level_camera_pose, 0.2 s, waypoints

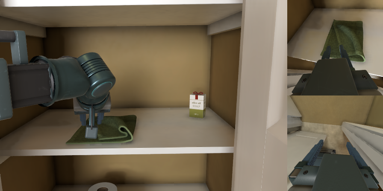R 362 280 -299, 0 100 0, 0 0 -100, 80. L -145 184 615, -21 60 77, 96 0 26, 30. Camera 1065, 0 18 98, 100 1 0
R591570175500600500500500400080 L464546404479560577596500526030

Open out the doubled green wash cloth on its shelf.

L465547402479561577596500527030
